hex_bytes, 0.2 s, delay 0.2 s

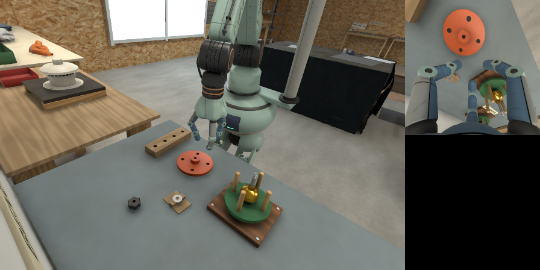R 48 369 541, 1 100 0, 93 -1 -37, 47, tips 0 -31 146, 27 16 146, -27 15 147. Base. Camera 1312, 5 55 84, 100 -9 0

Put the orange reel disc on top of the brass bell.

88076194D81980572DAC1800800800800800800800800800800800800
